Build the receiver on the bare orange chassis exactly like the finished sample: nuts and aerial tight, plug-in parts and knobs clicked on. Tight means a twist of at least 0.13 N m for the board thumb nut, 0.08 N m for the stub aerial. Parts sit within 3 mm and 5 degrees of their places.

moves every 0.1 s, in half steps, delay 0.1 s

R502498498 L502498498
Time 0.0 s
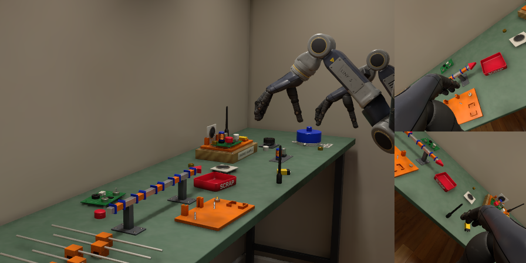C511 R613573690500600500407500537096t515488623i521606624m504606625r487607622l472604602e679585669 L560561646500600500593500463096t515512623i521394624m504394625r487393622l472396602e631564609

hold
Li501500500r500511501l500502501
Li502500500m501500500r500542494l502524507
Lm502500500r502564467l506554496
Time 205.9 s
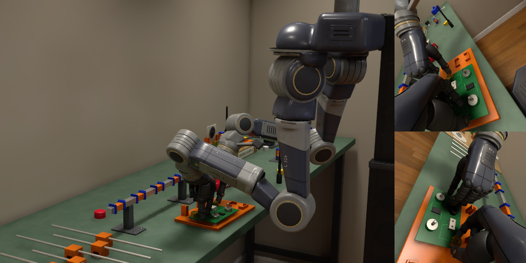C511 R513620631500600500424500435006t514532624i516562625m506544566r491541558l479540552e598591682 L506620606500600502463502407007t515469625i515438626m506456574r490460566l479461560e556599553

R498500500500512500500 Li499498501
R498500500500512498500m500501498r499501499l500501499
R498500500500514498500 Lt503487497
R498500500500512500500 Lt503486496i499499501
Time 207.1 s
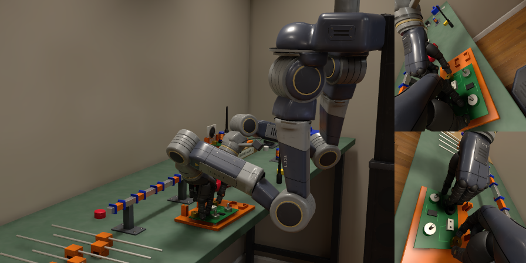C511 R513620631500600500416500445006t513532624i517562625m506545563r490543556l478542551e600593678 L506620606500600502463502407006t515468625i515437625m506456574r490460566l479461560e556599553

R498500500500506500500 Li500503500
R498500500500506500500
R500500500500506500500 Lt504483494i500503500
R500500500500506500500 Li500504500
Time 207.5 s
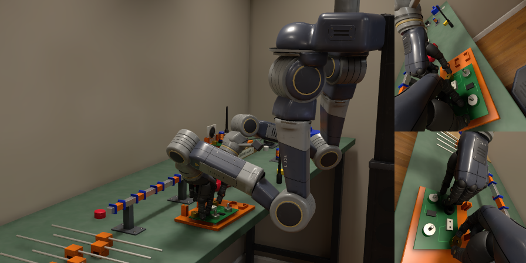C511 R513620631500600500414500448006t514532624i517562626m506545563r490543556l478542551e601594677 L506620606500600502463502407006t515468625i515438625m506456574r490460566l479461560e556599553

R498500500500506500500
R498500500500506498500 Lt504482494
R498500500500508498500 Li500504500
R498500500502508500500t510532486 Lt504481494i500505500
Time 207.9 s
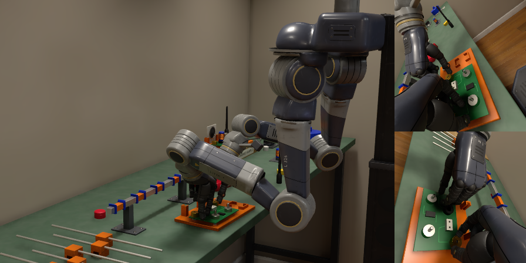C511 R513620631501600499412500452006t514532624i517562626m506545563r490543556l478542551e601594676 L506620606500600503463502407007t515469625i515438626m506456574r490460566l479461560e556599553

R500500500502506500500
R500500500500506500500e502500500 Lt504480493
R498500500500506500500 Li501505498
R498500500500506500500 Lt501498499
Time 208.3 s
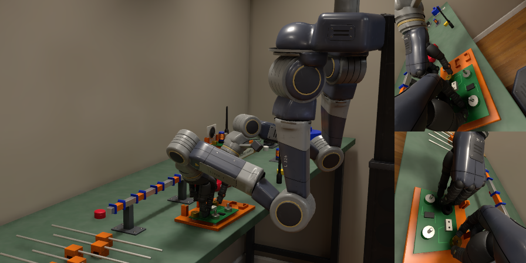C511 R513620631501600500410500456006t514532624i517562626m506545563r490543556l478542551e601594675 L506620607500600503463503407000t518452619i516442626m506456574r490460566l479461560e556599554

R498500500500506500500 Lt497512504
R500500500500508500500 Lt497514505i500501500
Rt511532486
R500500498502506500500 L498526492
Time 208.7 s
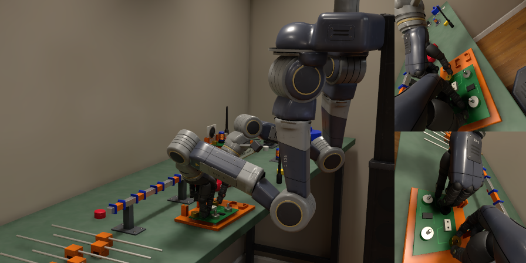C511 R513620632500600499409500460006t515532624i517562626m506545563r490543556l478542551e602595673 L506620607500600503463502407000t516462623i516442625m506456574r490460566l479461560e556599554

R500500498502506500500 Lt499506502i500500501
R500500492500506498500 Lt499507502
R500500492500506498500 Li500499501
R502500491500506500500 Lt498508502i499498501
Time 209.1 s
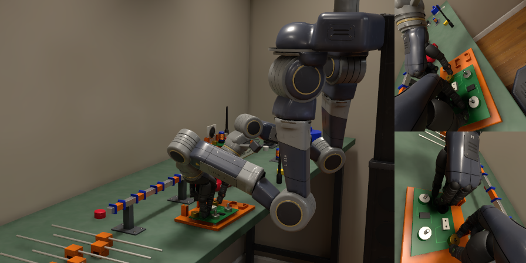C511 R513620633500600500407501464005t518533624i516562625m506545563r490543556l478542551e602595672 L507620607500600502463502407000t516463623i516443625m506456574r490460566l479461560e556599554

R502500491500506500500t507531486i505471487 Lt498509502i499497501
Lt498510502i499496501
R500500492500504498500 Lt498510502
R500500492500506498500 Lt498511502i499496501
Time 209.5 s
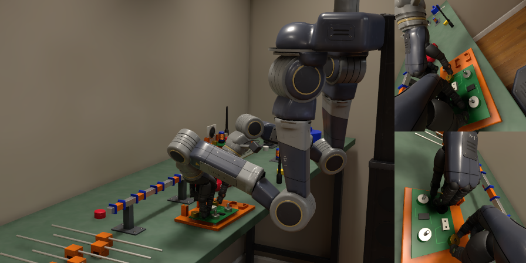C511 R513620633500600500405501467005t517533624i515561625m506545563r490543556l478542551e603596671 L507620607500600502463502407000t516464624i516442625m506456574r490460566l479461560e556599553

R500500492498506500500 Li499496501
R500500492498506500500 Lt497511502i499495501
R500500492500506500500
Lt497512502
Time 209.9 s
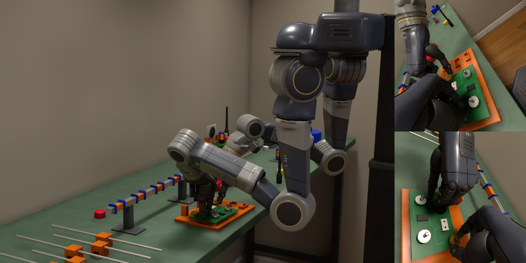C511 R513620633500600500404500472005t517533624i515561625m506545563r490543556l478542551e604596669 L507620607500600502463501407000t516464623i516441625m506456574r490460566l479461560e556599553

Li499494502
Lt497513503
Rt506530486 Lt497513503
Lt497514503i499493502
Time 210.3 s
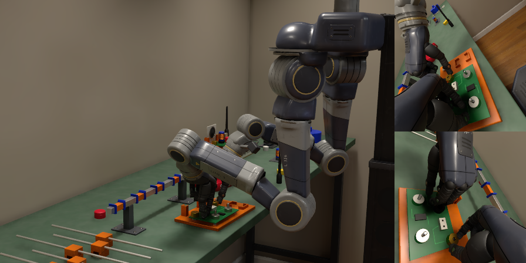C511 R513620634500600501404500473003t519534624i516559625m506545563r490543556l478542551e604596669 L507620607500600501463501407000t516464624i516442625m506456574r490460566l479461560e556599554

Li499492502
Rt503529487
Lt497515503i499491502
Lt497516503
hold
R499500496500500500500 Lt496517503i498491502
Lt496518502i498490502
Lt496519502
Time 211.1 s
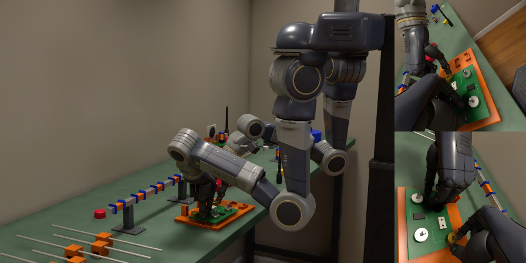C511 R512620635500600502403500474000t516543621i517551622m506545563r490543556l478542551e604596669 L507620607500600501463501407000t515464624i516441625m506456574r490460566l479461560e556599553

Rt502521490i504480489
Lt496519502i498489502
Rt503519491i504481490 L498522490t496521502i498486502
Rt503508496i502491495m500500502r500499502l500499501 L498508490t496522503
Rt501491501i499507501m500499504r500499504l501498505 L498492492t496522503i498485503
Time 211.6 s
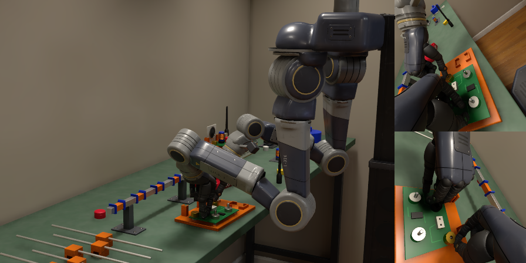C511 R512620635500600501403500474000t514546620i517552623m506545563r490543556l478542551e604597669 L506620607500600501463501407006t514469624i516440625m506456574r490460566l479461560e556599553

Rt501479503i498518503m500500507r500497509 L500474498t500504501i498488502
Rt501478503i498521504m500499506l500499503 L502462502t503487499
Rt502481503i499516503l500500502 Lt504484498i499494500
R503496497t501491501i499509501m500500502r500500502l500500502 L502494502t503488498i501506499
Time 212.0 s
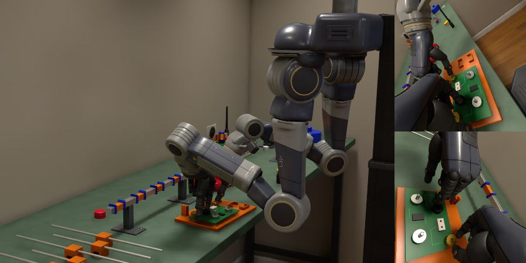C511 R513620633500600501404500473014t514526623i516567626m506544570r490540564l478540556e604597669 L506615606500600500463500407021t513477626i514427627m506456574r490460566l479461560e552599553

R501484494498498498500t500499501m500500502r500500501 Lt501494499i501510499
R502472489t500503500i499500499m500500502r500500501l500500502 Li501509499
R503466493i500497499m500500502 Li501506499
R503466497m500500502
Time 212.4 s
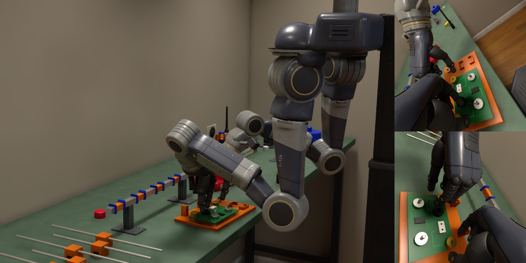C511 R513615632501600500404501472020t515523624i515573626m506543572r490540566l478540558e600595672 L506615606500600500463500407007t515469625i515436626m506456574r490460566l479461560e552599553

R504480499t500501500i500498500m500500502l501499501
hold
hold
Rt500501500i500499500
hold
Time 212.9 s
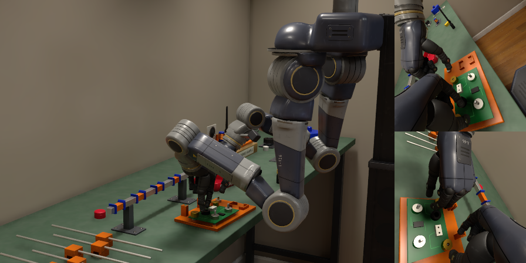C511 R513612632501600500404501472017t515525624i515570626m506543574r490540566l479539559e599595673 L506615606500600500463500407006t515469625i516438626m506456574r490460566l479461560e552599553

hold
hold
R504500499
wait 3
Lt500502500i499496501m500500502
Lt500513502i500484502m499499515
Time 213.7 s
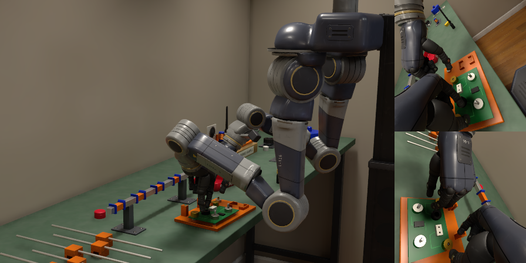C511 R513612632501600500404501472017t515525624i515570626m506543574r490540566l479539559e599595673 L506615606500600500463500407007t515469625i516438626m506456574r490460566l479461560e552599553

Lt500529502i502470502m498481539
Lt500538499i506464498m498459547
Lt500532496i506472496m499447535
Li506485496m502455514
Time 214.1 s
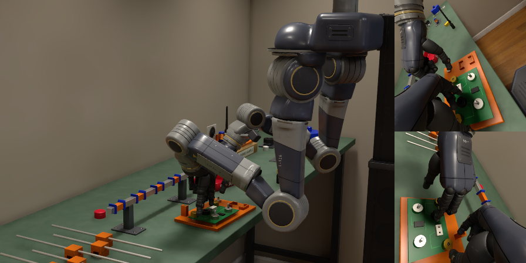C511 R513612632501600500404501472017t515525624i515570626m506543574r490540566l479539559e599595673 L506615606500600500463500407077t515504625i520403627m504421623r490460566l479461560e552599553

Lm502472502
hold
hold
hold
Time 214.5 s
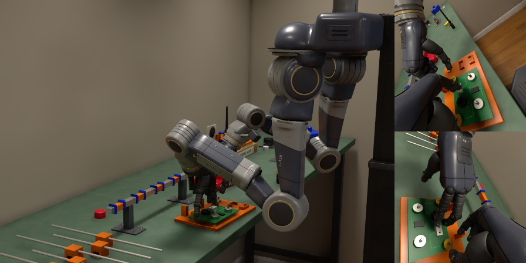C511 R513612632501600500404501472017t515525624i515570626m506543574r490540566l479539559e599595673 L506615606500600500463500407096t515512623i523398626m506394625r490460566l479461560e552599553

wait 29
R511482520 L502470500t500486502i501506500m500509500
R520466545 L496440499t500483502i501509500m500512500
R530466571 L472424504t500484501m500512500
R538474590e548500502 L451426511500498500500t500489500i500509499m500512500
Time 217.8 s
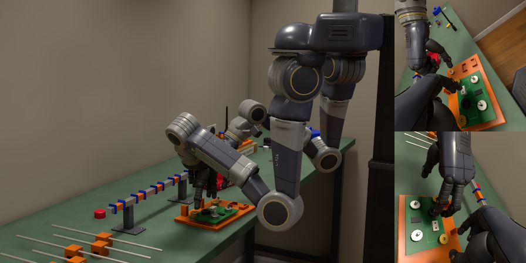C511 R516607638500600500404500472017t515525624i515570626m506543574r490540566l479539559e603595673 L505607606500600500463500407080t515499625i524406626m506403625r490460566l479461560e541598551

R542478597e548498504 L437446512500488500500t500489500i500510500m500512500
R542478599e543496507 L431468513500476500500t500493500i500511500m500512500
R543478601502500500500e536492515 L433484513502470500500t500495500i500505500m500510500
R543480601e533488521 L439492509500466500500t500497500i500504500m500505500
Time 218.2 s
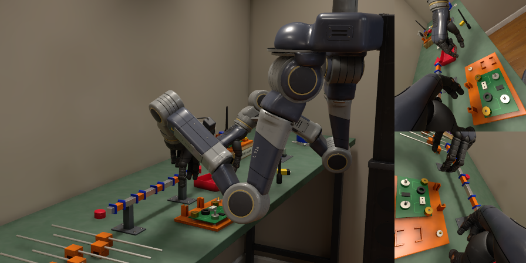C511 R525602660500600500404500472017t515525624i515570626m506543574r490540566l479539559e613594674 L490596609500600500475500403056t515488625i524417626m506417625r490460566l479461560e526593550

R542480599e531486528 L441494509500462500500t500499500i500501500m500501500
R542480599500500500500e528482535 L439494511500462502500t501489499i499507500m500505499r500499498l500499498
R542480597 L439494511500464502500t500498500i500502500m500502500r500500499l500499500
R539480594 L441494511500464500500t501487498i499508499m500508498r500500498l500500498
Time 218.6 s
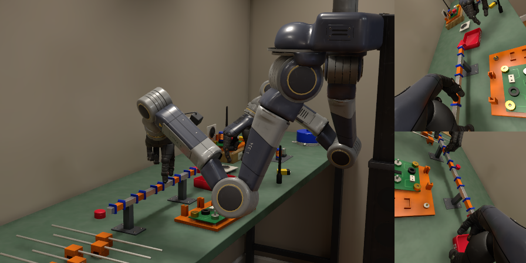C511 R534598682500600500404500472017t515525624i515570626m506543574r490540566l479539559e620591680 L476595612500600500502500400045t515482624i523422626m506422625r490460565l479461559e521591551

R534482579 L441494509500464500500t499504500i500499500m500499500r500500501l500500501
R525486558 L439494509500464502500
R515494531 L439494509500462502500
R506498509 L441494509500464502500
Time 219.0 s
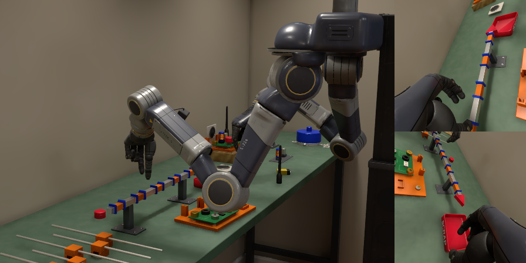C511 R540595698500600500404500472017t515525624i515570626m506543574r490540566l479539559e623587685 L462594615501600500530500405045t515483624i523422626m506423625r490460566l478461559e516588553

L441494509500464502500t500501500
L441494511500464502500m500499500
L439496511500464502500
L439504511500466502500
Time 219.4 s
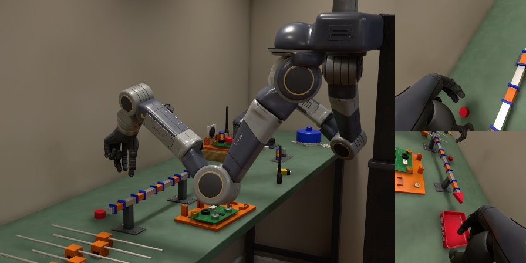C511 R541595698500600500404500472017t515525624i515570626m506543574r490540566l479539559e623587685 L449593617501600500555500417048t515484624i523422626m506422625r490460566l478460560e510584556

L435526510500476500500
L433550511500490500500
L452576506500498502500
L476590501e513510495
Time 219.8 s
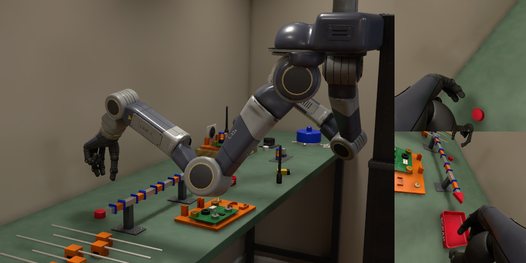C511 R541595698500600500404500472017t515525624i515570626m506543574r490540566l479539559e623587685 L434601620501600500567499426048t515484624i523422626m506421625r490460566l478460560e507582559

L494582499
L502560498
L504532499
L502510500
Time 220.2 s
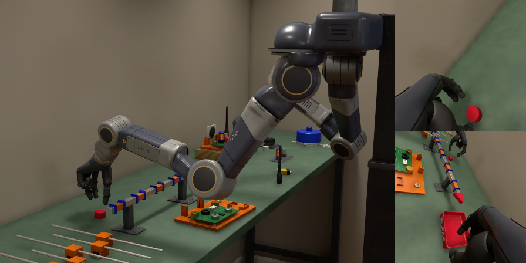C511 R541595698500600500404500472017t515525624i515570626m506543574r490540566l479539559e623587685 L432617620501600500567500426048t515484624i523422626m506421625r490460566l478460560e511584558

L502500500
hold
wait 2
R502498498
hold
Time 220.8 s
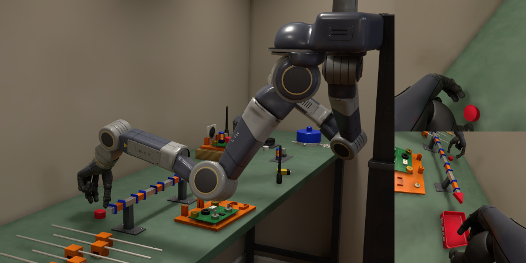C511 R541594698500600500404500472017t515525624i515570626m506543574r490540566l479539559e623587685 L432617620500600500567500425048t515484624i523422626m506421625r490460566l478460560e511584558

L502496500
hold
L502498498
hold
L502508498
L502524500
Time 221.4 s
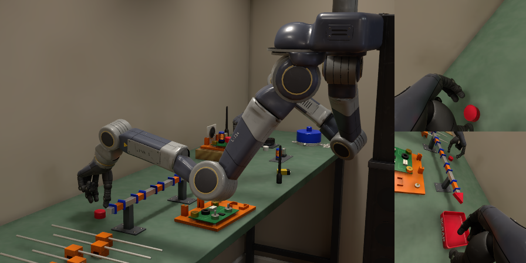C511 R541594698500600500404500472017t515525624i515570626m506543574r490540566l479539559e623587685 L432617620500600500567500425048t515484624i523422626m506421625r490460566l478460560e511585558

L504534499
L502534498
L502524498
hold
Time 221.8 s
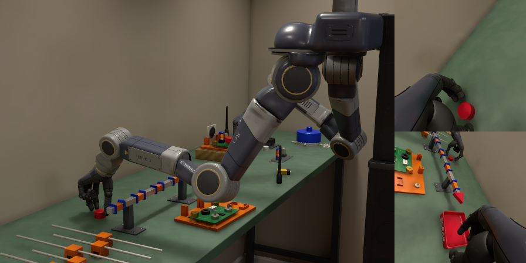C511 R541594698500600500404500472017t515525624i515570626m506543574r490540566l479539559e623587685 L432624620500600500567500425048t515484624i523422626m506421625r490460566l478460560e512586558

hold
hold
Lt500495500i500505500m500504500
hold
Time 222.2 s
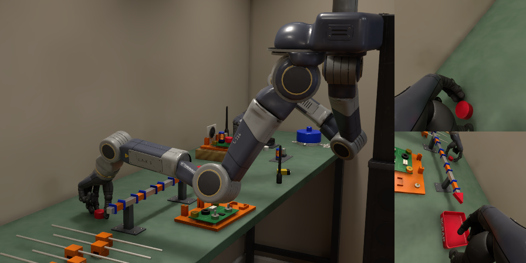C511 R541594698500600500404500472017t515525624i515570626m506543574r490540566l479539559e623587685 L433625620500600500567500425047t515484624i523422626m506422625r490460566l478460560e513586558

Li500505500m500505500
Lt500496500i500506500m500504500
Lt500496500i500506500m500504500
Li500506499m500504500
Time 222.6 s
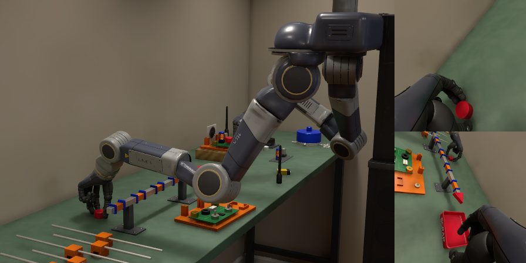C511 R541594698500600500404500472017t515525624i515570626m506543574r490540566l479539559e623587685 L433625620500600500567500425034t515478624i523430626m506428625r490460566l478460560e513586558

Lt500496500i500506499m500504500
Lt500496500i500505500m500504500
Lt500499500i500499500m500504500
Lt500501500m500504500
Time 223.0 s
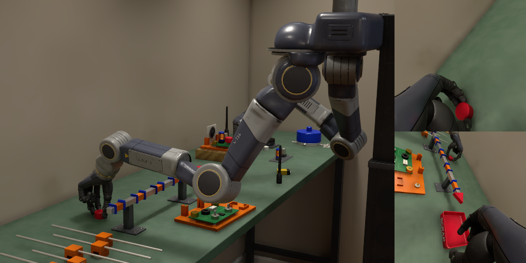C511 R541594698500600500404500472017t515525624i515570626m506543574r490540566l479539559e623587685 L433625620500600500567500425028t514476625i524434626m506433625r490460566l478460560e513586558

Lm500504500
Lt501494499i500503500m500501500
Lt501487497i500507499m500502499r500500497l501500498
Lt501488498i500506499
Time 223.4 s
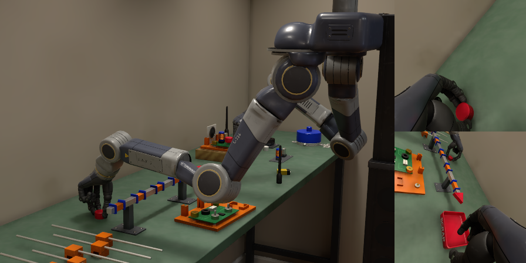C511 R541594698500600500404500472017t515525624i515570626m506543574r490540566l479539559e623587685 L433625620500600500567500425026t515475624i524434625m506434625r490460566l479460559e513586558

Lm500504498r500500497l501500497
Lt501489498i499506499m500505498r500500497
Lt501487497i499507498m500506498r500500497l500500498
Lr500500497l500500498
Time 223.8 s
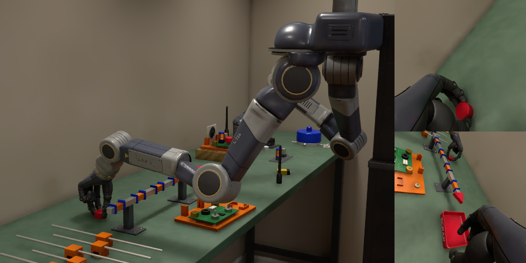C511 R541594698500600500404500472017t515525624i515570626m506543574r490540566l479539559e623587685 L433625620500600500567500425025t515474624i524434625m506434625r490460562l479460556e513586558

Lt501486497i499508498m500507498r500500497l500500498
L502494498l500499498
L502482500r500499497l500499498
L500472500
